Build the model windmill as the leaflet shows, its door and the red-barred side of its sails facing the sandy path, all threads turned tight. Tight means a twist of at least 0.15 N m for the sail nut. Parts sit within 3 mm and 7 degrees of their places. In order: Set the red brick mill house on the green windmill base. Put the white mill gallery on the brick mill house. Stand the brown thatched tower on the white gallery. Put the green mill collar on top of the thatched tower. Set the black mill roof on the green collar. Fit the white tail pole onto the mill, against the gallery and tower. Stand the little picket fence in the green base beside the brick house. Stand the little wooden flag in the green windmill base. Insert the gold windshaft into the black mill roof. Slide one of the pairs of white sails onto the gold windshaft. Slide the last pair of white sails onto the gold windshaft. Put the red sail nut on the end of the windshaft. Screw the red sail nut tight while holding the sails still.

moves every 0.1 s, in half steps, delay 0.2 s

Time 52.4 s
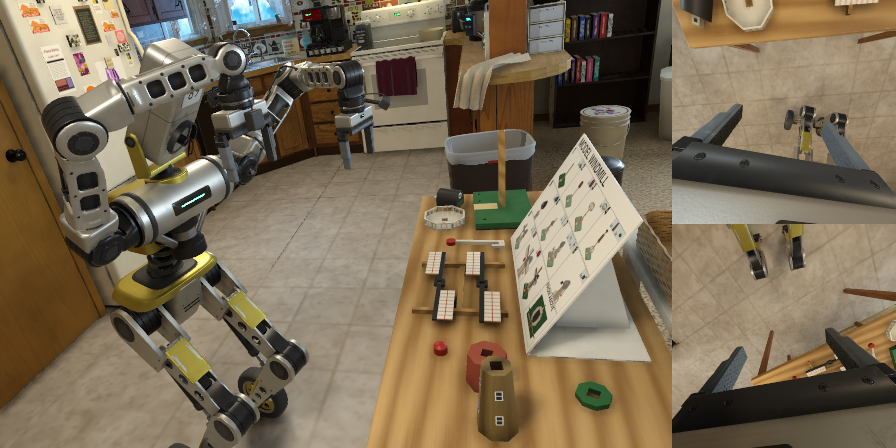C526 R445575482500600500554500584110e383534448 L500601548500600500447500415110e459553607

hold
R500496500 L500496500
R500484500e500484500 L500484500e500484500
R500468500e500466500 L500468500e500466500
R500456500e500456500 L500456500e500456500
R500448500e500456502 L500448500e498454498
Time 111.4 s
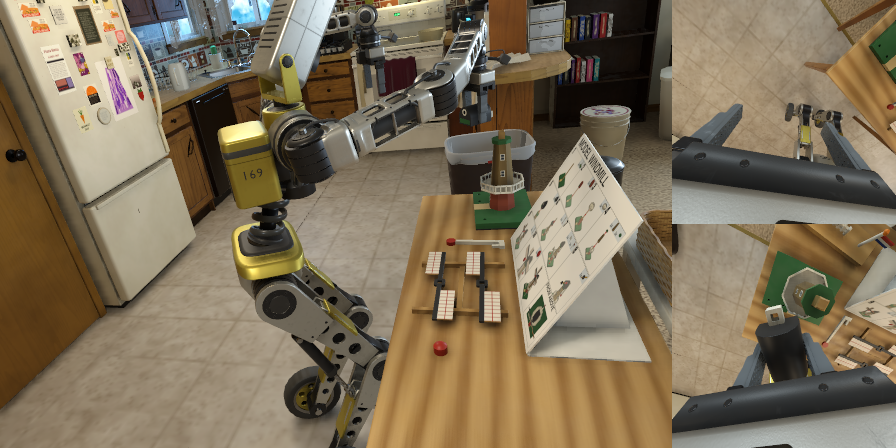C526 R580591565500600500534500406049e544556505 L520575636500600500526500403110e449526645

R532500478500536500500
R532500478500536500500
R532500478500536500500
R530500478500534500500
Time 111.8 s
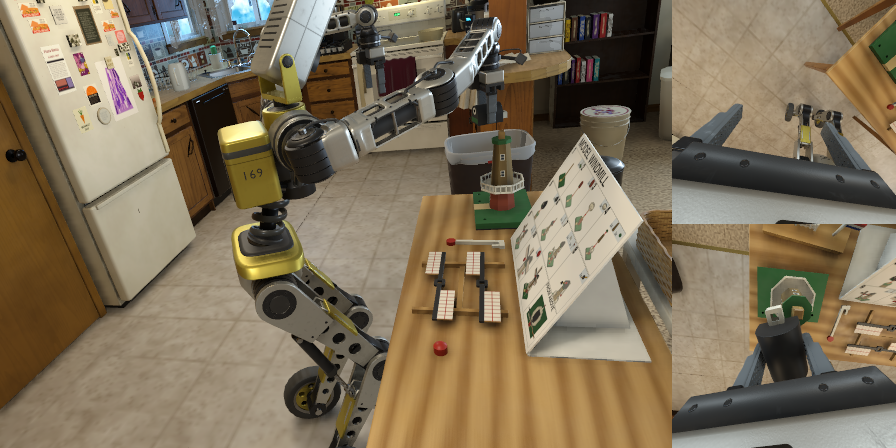C526 R587591560500600500506500400049e544555505 L520575636500600500526500403110e449526645

R526500480500532498500
R520510486498522498500
R512520492498512500500
R504516496500506500500
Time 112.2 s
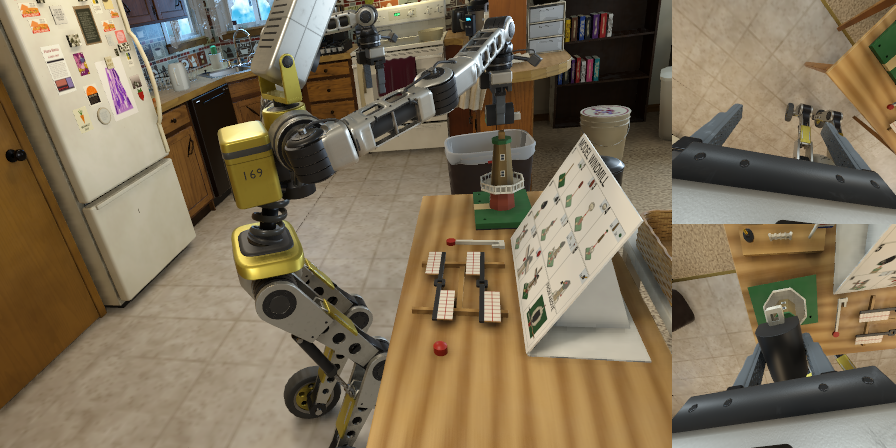C526 R593591555500600500482500402049e544555505 L520575636500600500526500403110e449526645

hold
R500500500
hold
hold
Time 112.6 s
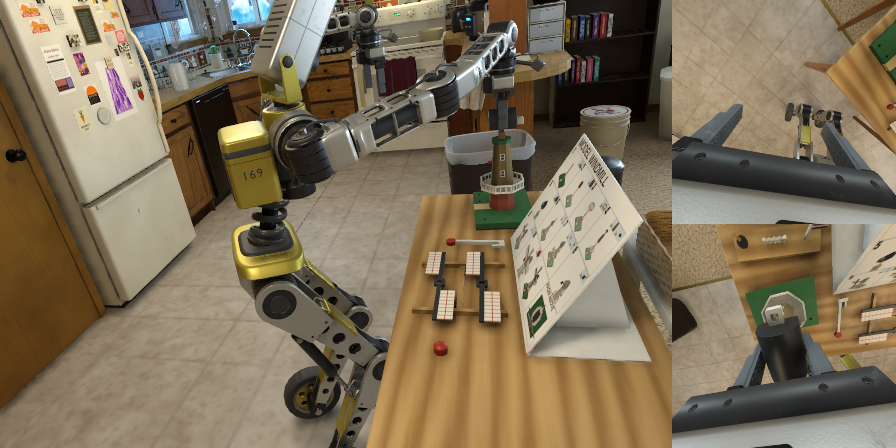C526 R594594554500600500478500403049e545556504 L520575636500600500526500403110e449526645

hold
R498508500
R496516500502500500500
R498516498
R500512498
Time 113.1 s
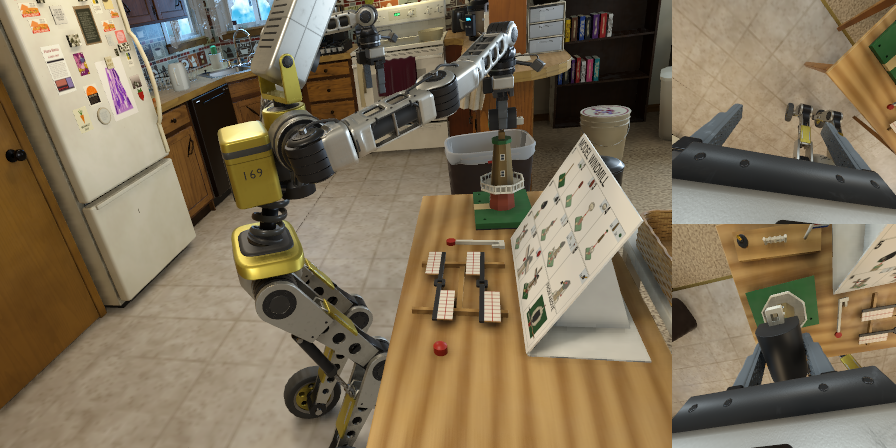C526 R594594554500600500478500402049e545557504 L520575636500600500526500403110e449526645

R500514500
R500514500
R500514500
R500512500
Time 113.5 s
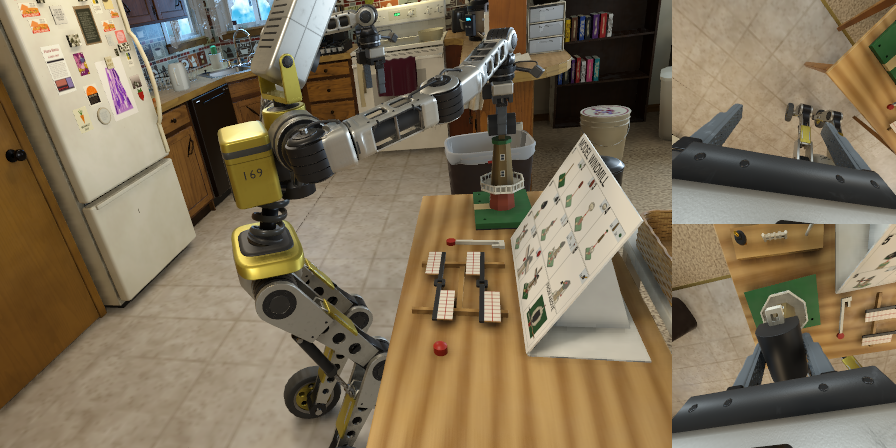C526 R593598554500600501478501402049e546559501 L520575636500600500526500403110e449526645

R500512500
R500512500
R500508500
hold
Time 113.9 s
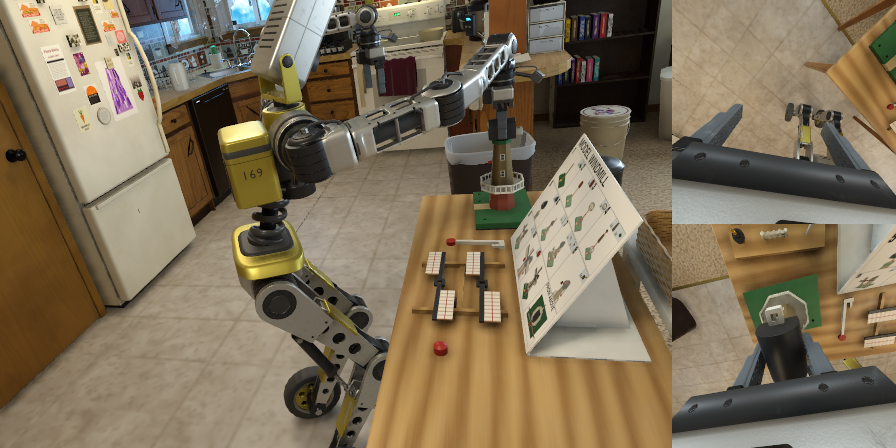C526 R593600554500600501478501402049e547561500 L520575636500600500526500403110e449526645

hold
R500504500500500502521
hold
hold
hold
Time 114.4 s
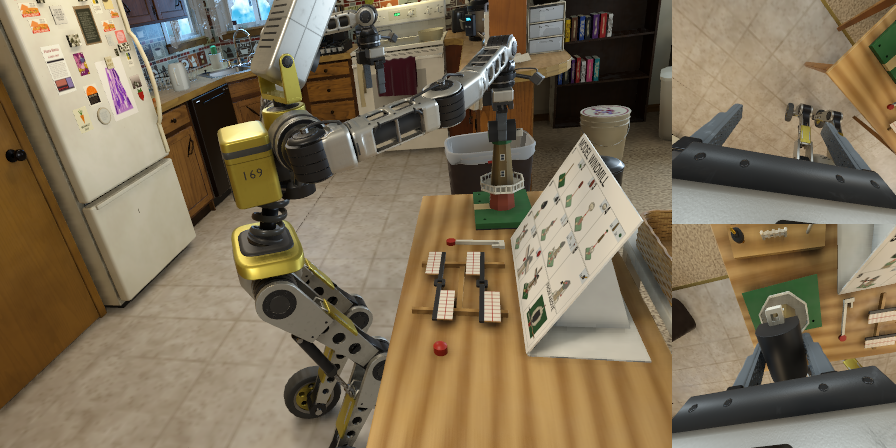C526 R593601554500600501478501402049e547561501 L520575636500600500526500403110e449526645

R500486500
R500462500
R498442498
R496432492500498498500
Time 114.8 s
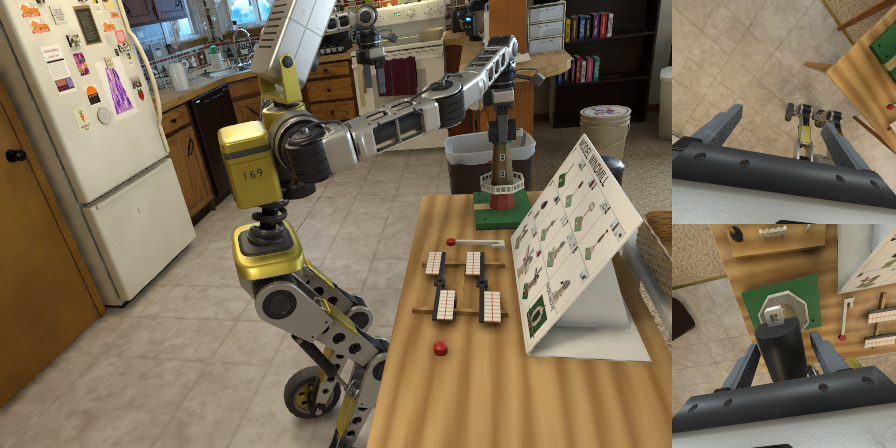C526 R594601554499600501478501403070e547561501 L520575636500600500526500403110e449526645

R492438474500492498500
R485452446502484496500
R481466422504478496500e523490386
R475482408504474496500e513484370
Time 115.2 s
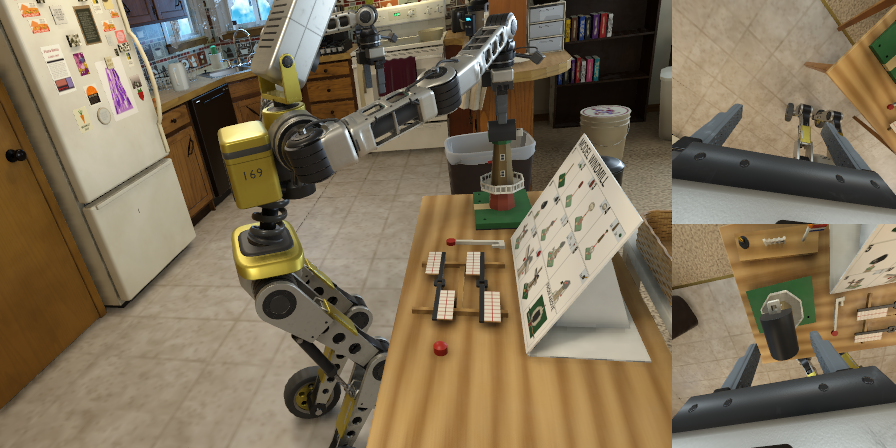C526 R592588552501600501481501402070e545554500 L520575636500600500526500403110e449526645

R469498400504472494500e500482362
R467518398504470494500e490500364
R469532398502472496500
R471540400502472496500
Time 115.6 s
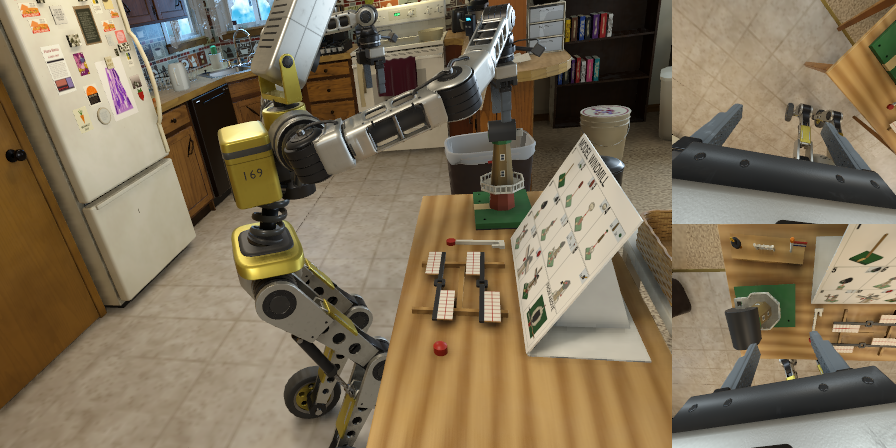C526 R588583536504600504496504400070e548551473 L520575636500600500526500403110e449526645

R471540402502472494500
R471540402502472494500
R471540402502472494500
R473538406502472494500
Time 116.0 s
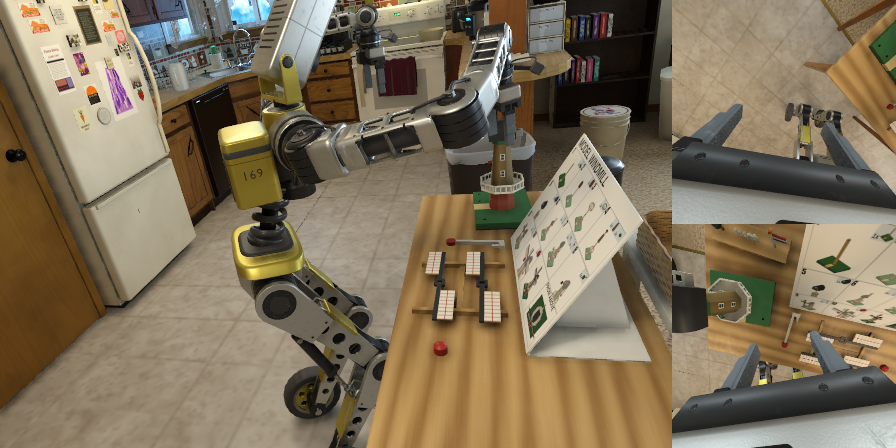C526 R580591511509599507521505402070e542557446 L520575636500600500526500403110e449526645

R473536414502474496500
R479526432502480498500
R487518454500488498500
R494510478500494498500
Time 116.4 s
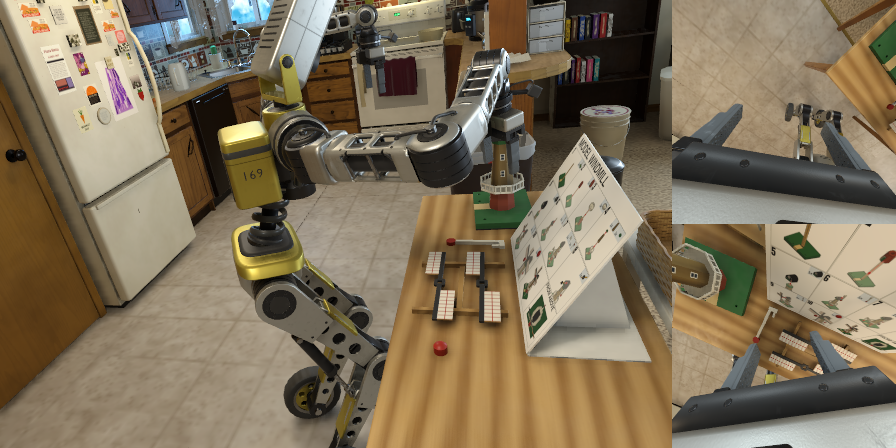C526 R573599491512599511541506409070e529564427 L520575636500600500526500403110e449526645

hold
R500500500
hold
hold
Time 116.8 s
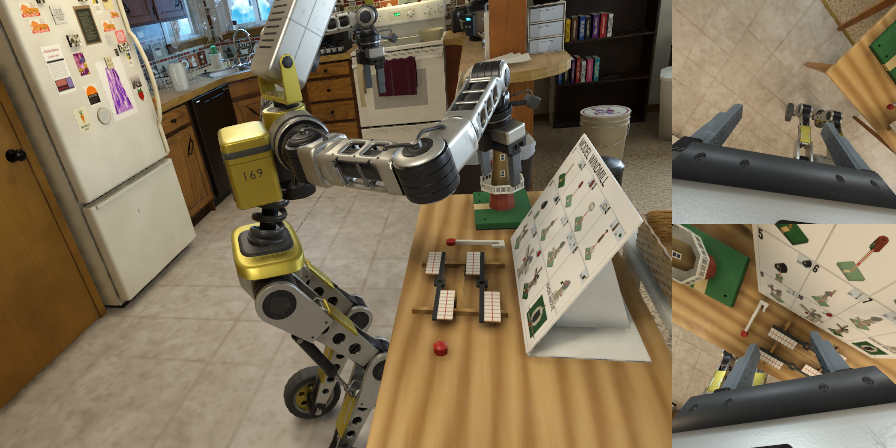C526 R571601485513598513546505412070e524566421 L520575636500600500526500403110e449526645

B500500495
B501500488
B501500480
R500500498 B502500472
B503500465
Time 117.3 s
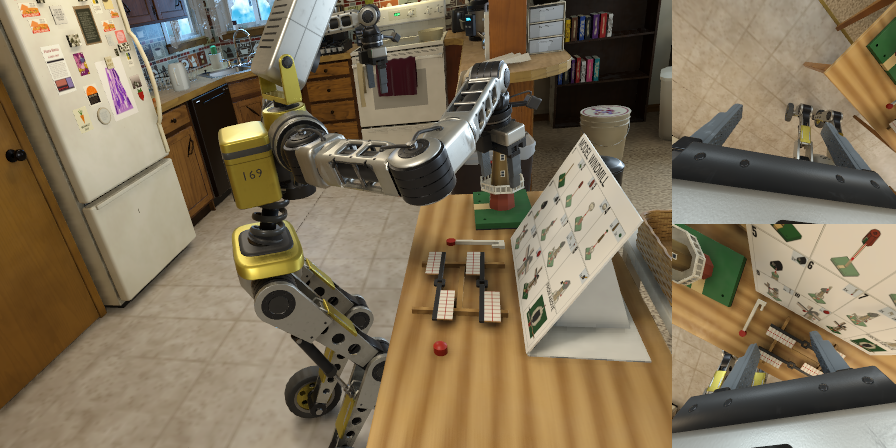C526 R571601482513598512544505410070e522566420 L523575634500600500524500403110e451526645

L502500498 B504500458
B504500451
B504500444
B505499439
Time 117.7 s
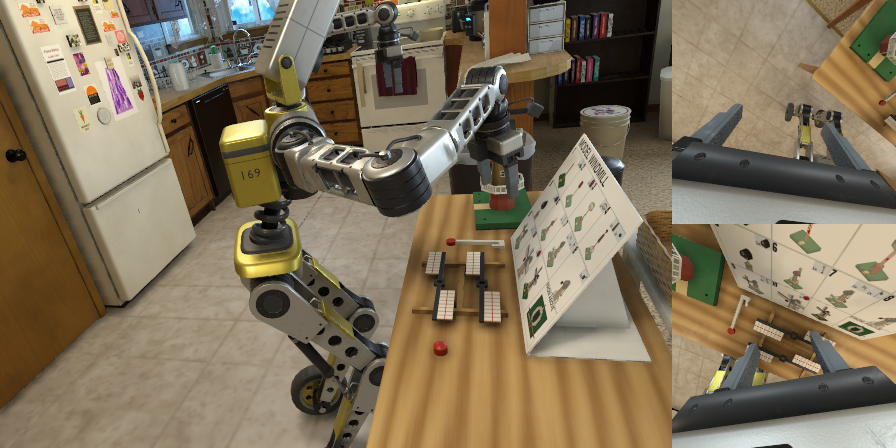C526 R566601469514598511534505406070e512566414 L536575625500600500513500401110e464526645

R500500498 B505499434
L502500498 B506500429
B506500425
R498500500 B506500423
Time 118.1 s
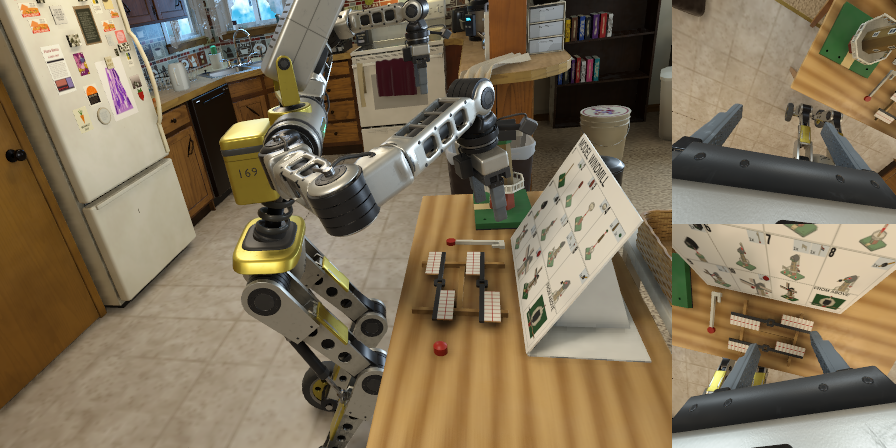C526 R556601451516598508518505402070e491566404 L553575610500600500496500400110e487526640

B506499420
B507499418
B507500418
B507500418
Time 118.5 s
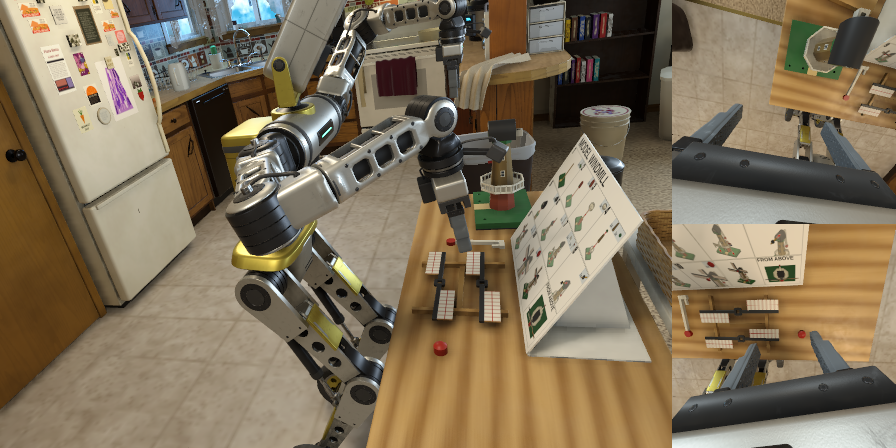C526 R534601426517598504491505401070e464566399 L573575580500600500470500405110e515526629

B506499418
B506499419
B506500422
B506500425
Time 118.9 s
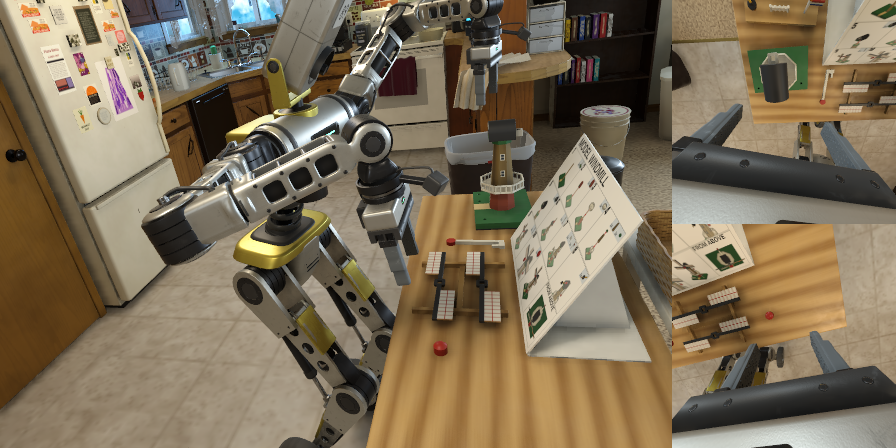C526 R509601408518598499467505406070e433566400 L585575548500600500447500415110e541526609

B506500429
B506499433
B505499438
R502500500 B504500443
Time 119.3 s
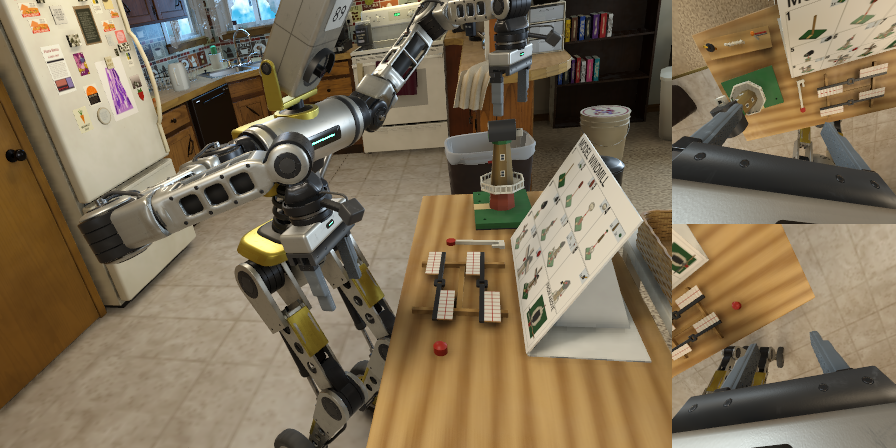C526 R483601398517598495446506416070e407566407 L589575518500600500429500429110e559526587

L500500502 B504500450
B504500456
B503500463
B502500471
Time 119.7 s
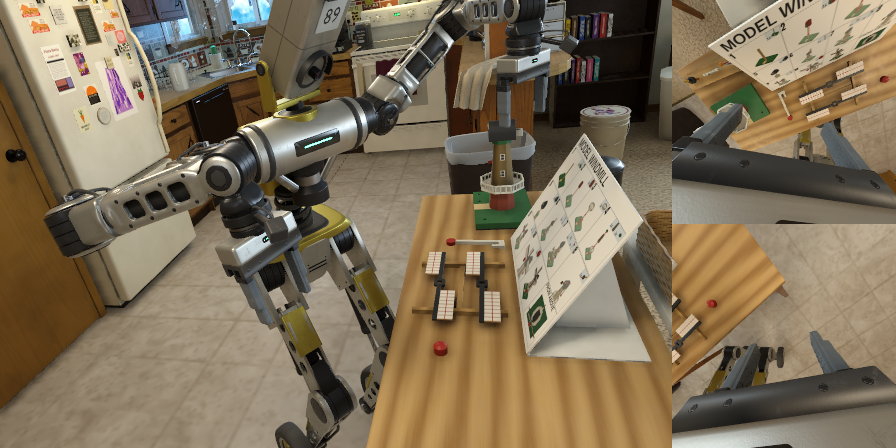C526 R463601395516598493433506426070e388566417 L587575495500600500419500442110e570526567

L500500502 B501500479
R502500500 B501500487
L502500502 B500500494
R502500500 B496500495
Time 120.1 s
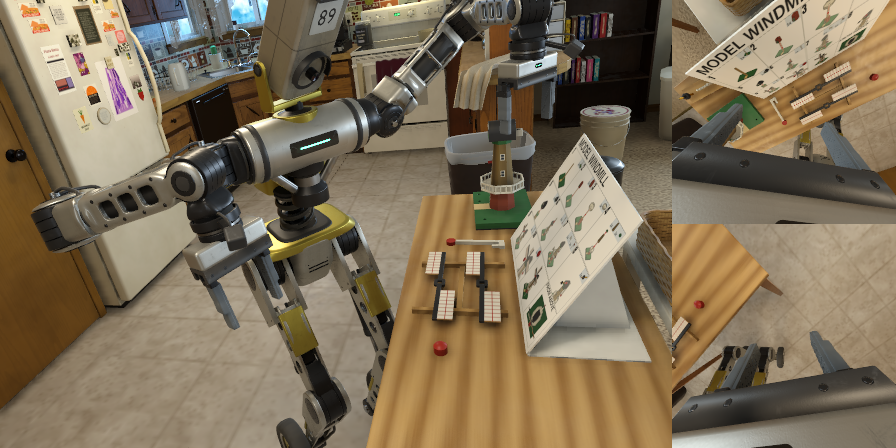C526 R453601395516598491427506432070e379566423 L584575485500600500414500449110e574526556

L500500502 B487500489
B476500480
R496498502500500500500 B465501471
L498498500 B456502463
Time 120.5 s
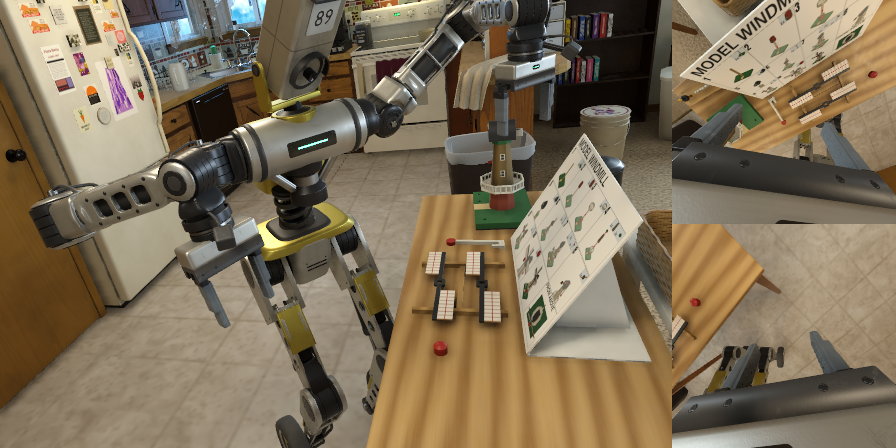C526 R448601398515598491425505434070e376566427 L582575484500600500413500451110e574526556

B448502457
B442502452
R498500502 B438503448
B435504445
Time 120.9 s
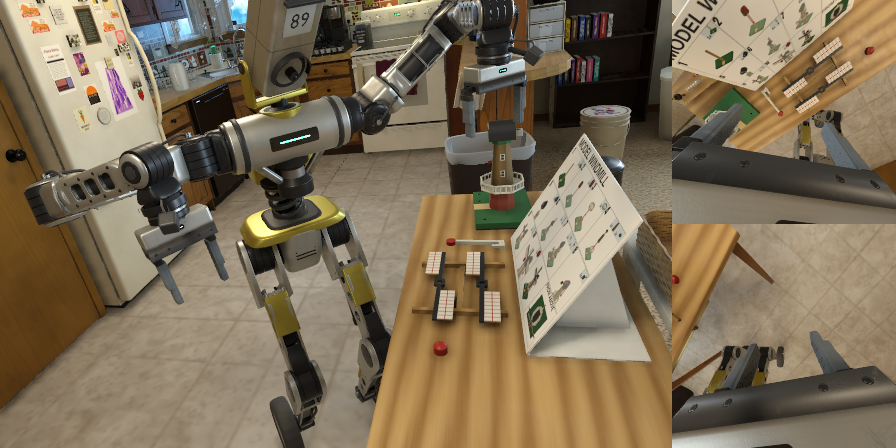C526 R424601418514598490418506443070e358566453 L567575488500600500408500462110e568526560

L500500500 B433504443
B434503444
B436503446
B439503449
